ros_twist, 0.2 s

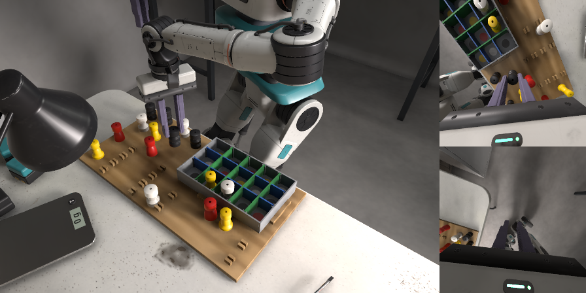R 318 -269 210, 0 0 -100, -84 -54 0, 24. L 418 187 109, 0 0 -100, 100 -3 0, 29. Base. Camera 637 828 669, -36 -64 -68, -87 49 -1

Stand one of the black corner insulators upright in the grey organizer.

right_twist: {linear: {x: 0.000, y: 0.000, z: 0.000}, angular: {x: 0.00, y: 0.00, z: 0.00}}
right_gripper: {position: 0.024}
left_twist: {linear: {x: -0.004, y: 0.056, z: 0.099}, angular: {x: 0.00, y: 0.00, z: 0.00}}
left_gripper: {position: 0.001}
cmd_vel: {linear: {x: 0.000, y: 0.000}, angular: {z: 0.00}}
